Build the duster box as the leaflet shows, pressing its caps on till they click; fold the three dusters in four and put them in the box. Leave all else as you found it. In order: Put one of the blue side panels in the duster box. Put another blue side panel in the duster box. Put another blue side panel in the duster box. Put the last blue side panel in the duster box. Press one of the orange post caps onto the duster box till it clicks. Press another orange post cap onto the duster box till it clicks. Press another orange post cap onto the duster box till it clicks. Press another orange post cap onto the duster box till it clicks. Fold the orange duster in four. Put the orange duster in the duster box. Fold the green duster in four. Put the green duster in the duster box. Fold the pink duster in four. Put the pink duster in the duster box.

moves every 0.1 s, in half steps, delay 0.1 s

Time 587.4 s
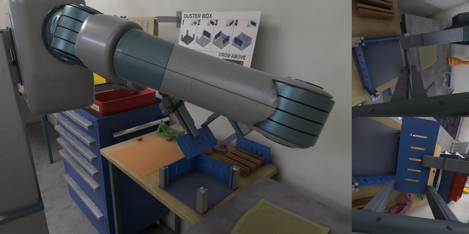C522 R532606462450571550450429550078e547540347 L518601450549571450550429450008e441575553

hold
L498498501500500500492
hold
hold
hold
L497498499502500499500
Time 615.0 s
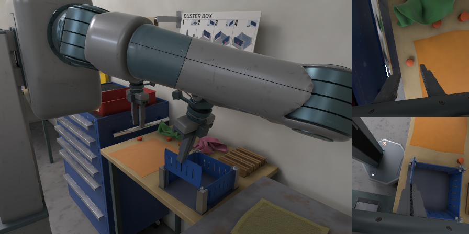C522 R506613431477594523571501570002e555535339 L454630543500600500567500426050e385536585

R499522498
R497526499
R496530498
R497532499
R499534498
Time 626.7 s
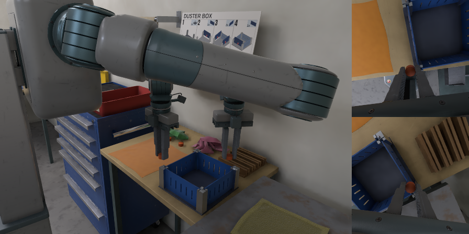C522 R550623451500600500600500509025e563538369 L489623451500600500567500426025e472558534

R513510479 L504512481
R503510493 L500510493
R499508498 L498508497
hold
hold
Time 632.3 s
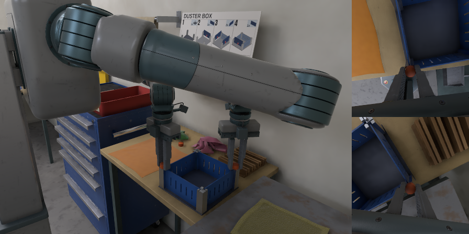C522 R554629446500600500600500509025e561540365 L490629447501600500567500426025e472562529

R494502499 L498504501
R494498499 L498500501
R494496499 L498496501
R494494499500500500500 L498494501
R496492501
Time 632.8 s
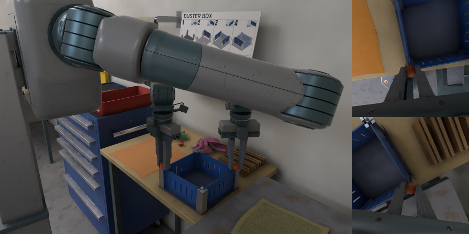C522 R554629446500600500600500509025e562540365 L490629447500600500567500426025e472562529

L498492501
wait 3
R496498501
R496496501
R496492501 L497494499
R494490499 L497496499500500500510
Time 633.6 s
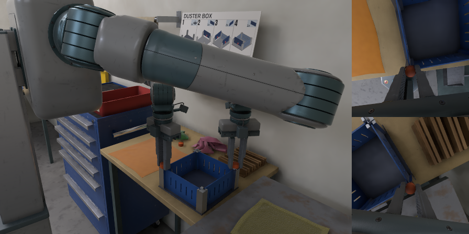C522 R554628446500600500600500509025e562540365 L490629447500600500567500426025e472562529

R494488499
R497490499 L497494499500500500505
R498492501 L498484501
R498494501 L498470504
L497462517
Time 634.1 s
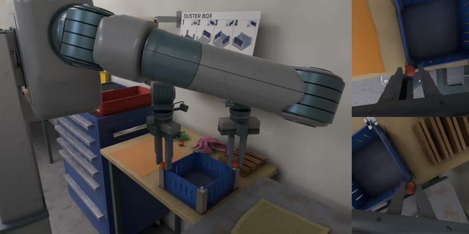C522 R553627446500600500600500509025e562539364 L490628447500600500567500426040e473561529

L498462536
L496474566
L496486590
L499496608
L499502615
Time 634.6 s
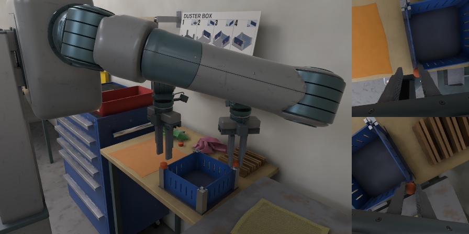C522 R553626446500600500600500509025e562539364 L490622456500600500567500426040e470556538

R497500499 L498504618
L498504618
L498504618
L499504619
L499504619
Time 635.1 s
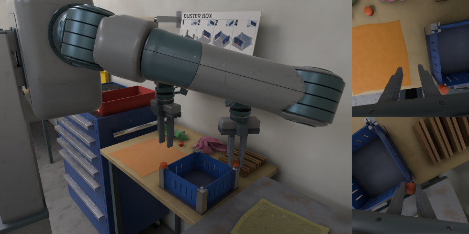C522 R553627446500600500600500509025e562539364 L491623480500600500567500426040e455550557

L499504619
R498500501 L499504619
L498504620
L498504618
L498504618500500500503
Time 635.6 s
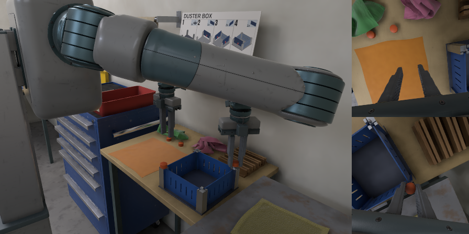C522 R554627446500600500600500509025e562539364 L491624505500600500567499426040e438545570

R497500499 L500504616
L499506615
R497502499 L500510602
R497502499 L499516588
R497504499 L499524569
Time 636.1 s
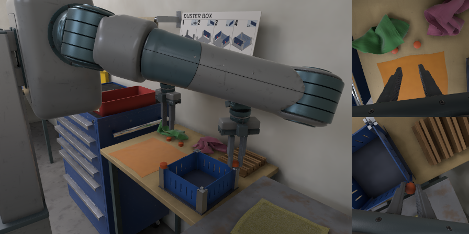C522 R553627446500600500600500509025e562539364 L491625529500600499567499426043e424541578

R499506498 L498530554
R499506498 L499534544
R499508498 L499532537
L499526530
R499510498 L500518522
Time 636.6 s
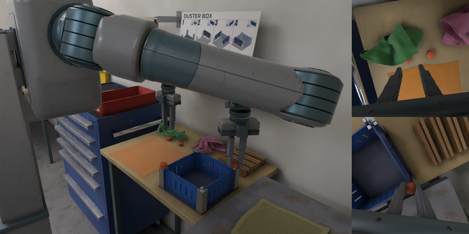C522 R553628446500600500600500509025e562540364 L491632541500600499567499426043e418542579

L501510512
hold
hold
hold
hold
hold
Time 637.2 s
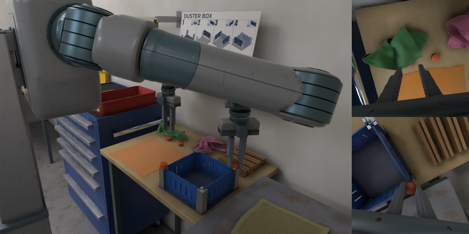C522 R553628447500600500600500509025e562540364 L491634544500600499567499426043e418543579

L501498497
hold
hold
L501498497
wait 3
R499508498
R498506497
R498502497
R498498497
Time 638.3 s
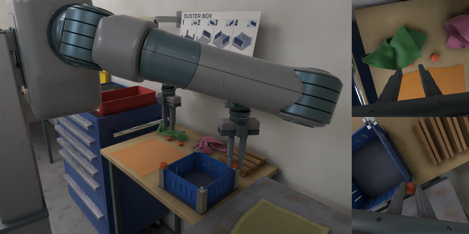C522 R553628447500600500600500509025e562540364 L492634544500600499567499426043e418543579

R498494497
R499490498
R497490499
hold
hold
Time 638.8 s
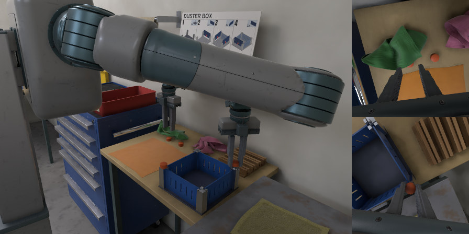C522 R553627446500600500600500509025e562539364 L492634543500600499567499426043e418543579

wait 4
R499500498
hold
hold
R499498496
R499500496
R501500497
R499502498
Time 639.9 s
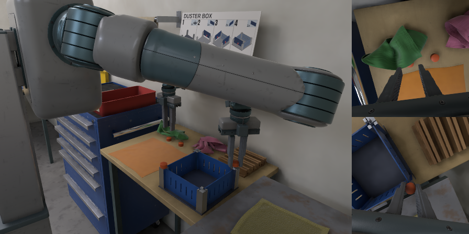C522 R554627446500600500600500509025e562539364 L492634544500600499567499426043e418543579

R499504498
R499506498
R499508498
R497508499
hold
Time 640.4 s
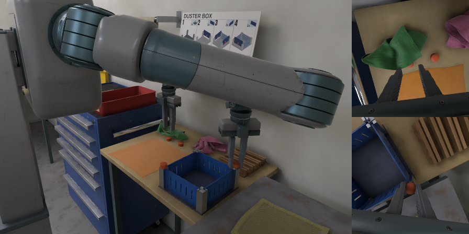C522 R554628446500600500600500509025e561540364 L492634544500600499567499426043e418543579

R498506497
hold
hold
R498500497
hold
hold
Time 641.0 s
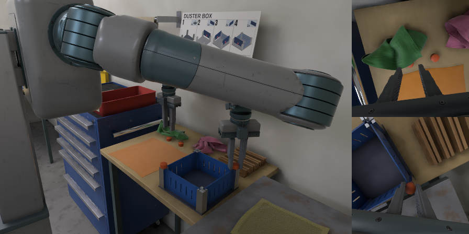C522 R554629446500600500600500509025e561540364 L492634544500600499567499426043e418543579

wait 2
R498498497500500500510
hold
R498494497500500500509
R500488500
R500480500
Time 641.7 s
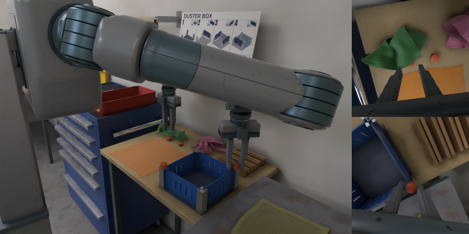C522 R554629446500600500600500509035e561540363 L492634543500600499567499426043e418543579

R498474501
R497472499500500500487
R497478499
hold
hold
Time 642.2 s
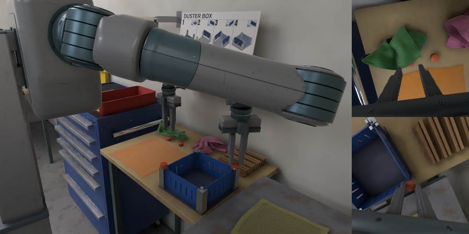C522 R554625446500600500600500509025e562538363 L492634543500600499567499426043e418543579

R499496498500500500497
R497498499500500500490
R497498499500500500490e503492508
R497498499500500500490e503492508
R499500498e502496506
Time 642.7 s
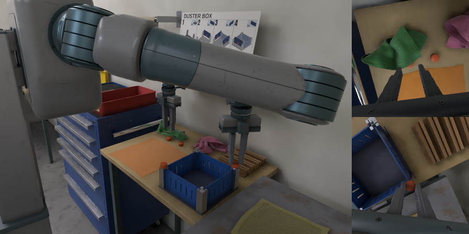C522 R554624446500600500600500509024e562538363 L492634543500600499567499426043e418543579

R499502498
R499506498
R497508499
R497510499
R497508499
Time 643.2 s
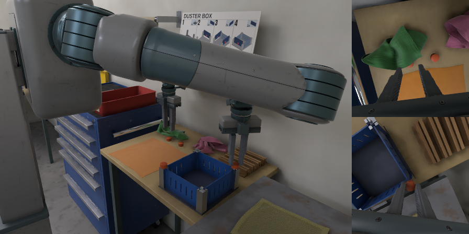C522 R554626446500600500600500509024e562538363 L492634543500600499567499426043e418543579

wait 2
R497506499
hold
R497510499
R497512499
R497516499
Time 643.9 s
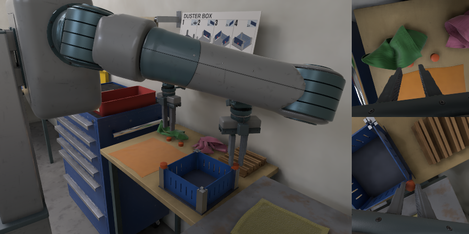C522 R554626446500600500600500509024e562538364 L492634543500600499567499426043e418543579

R497518499
R498520497
R498522497
R498524497
R498524497
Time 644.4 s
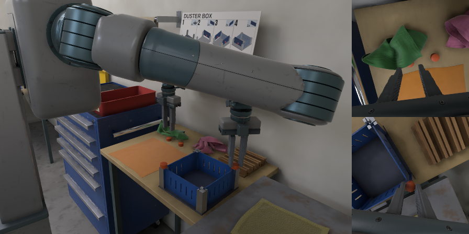C522 R554627446500600500600500509025e562539364 L492634543500600499567499426043e418543579

R498522497
R496522498
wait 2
R496520498
R496518498
R496516498
R496512498
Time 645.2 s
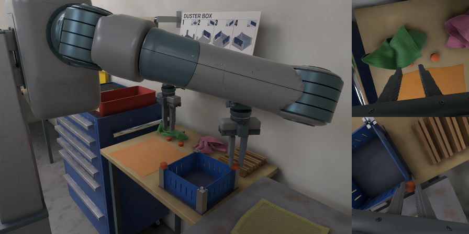C522 R554627446500600500600500509024e562539364 L492634543500600499567499426043e418543579

R496508498
R496504498
R496502498
R497498499
R497496499
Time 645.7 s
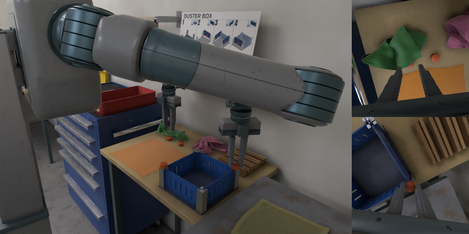C522 R554627446500600500600500509024e562539364 L492634544500600499567499426043e418543579

R497494499
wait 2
L497502499502494499500
L497504499502488499500
L497510499500478500500
R497496499500500500510 L497514499500470500500
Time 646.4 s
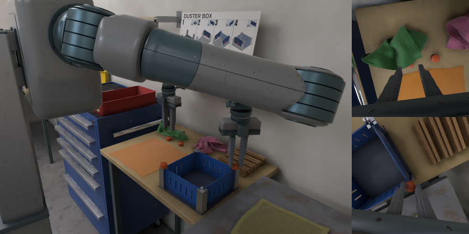C522 R554627446500600500600500509024e562539364 L492634544500600500569500428043e418543579

R497496499500500500503 L497518499500464500500
R496498498500500500509 L496520498500460500497
L497520499500460500500
R499498498500500500504 L497520499500462500500
R499494498 L497522499500472500500
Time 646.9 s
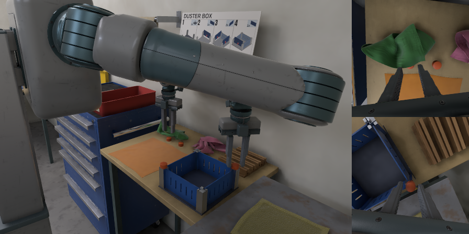C522 R554627446500600500600500509038e562539363 L492638544500600500585500447040e418546578

R499488498 L497524499500480500500
R497484499 L497524499
R497482499 L499526498
R499480498 L499528498
R499480498 L499526498
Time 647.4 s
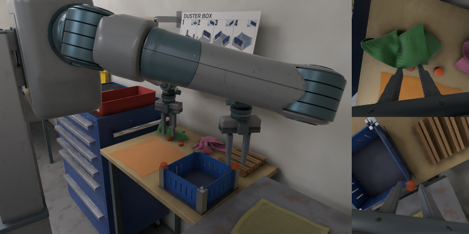C522 R554625446500600500600500509042e562538363 L491643544500600500591500460040e418550577

R499482498 L498524501
R497484499 L497520499
R497488499 L497514499
L499508498
hold
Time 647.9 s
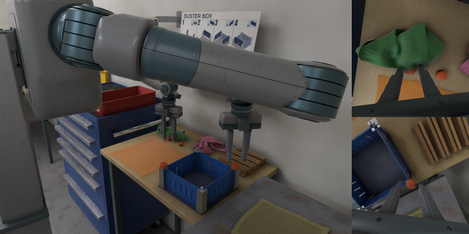C522 R554621446500600500600500509042e562536363 L492648544500600500592500460040e418553576

hold
hold
L497498499500500500494
hold
hold
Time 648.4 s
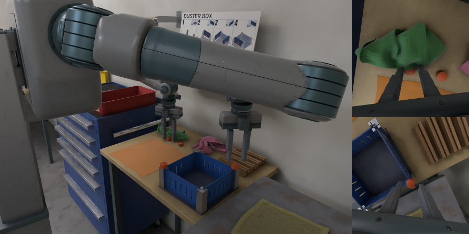C522 R554621446500600500600500509042e562536363 L492649544500600500592500460034e418553576

hold
L499498498500500500493
hold
L499498498500500500503
hold
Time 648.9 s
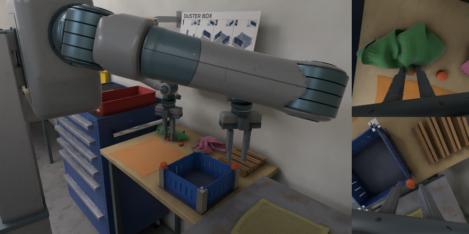C522 R554621446500600500600500509042e562536363 L492649544500600500592500460027e418553576

L497498499500500500490
L497500499500500500490
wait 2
L499500498502500499490
L499500498500500500490
L499500498500500500490
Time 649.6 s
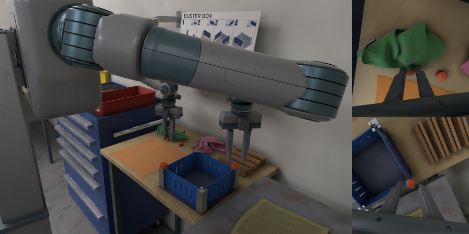C522 R554621446500600500600500509042e562536363 L492649544500600500592500460025e418553576

hold
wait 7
L498498497
L495498493
L493496486
R497496499 L489492481
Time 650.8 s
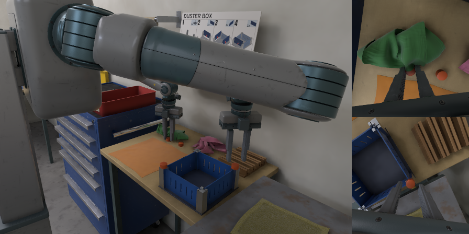C522 R554621446500600500600500509042e562536363 L491649543500600500592500460025e418553576

R495496503 L487488477
R490496514 L481482476e498490504
R479496534 L475470474
R466496557 L468456474
R454496578 L459446475
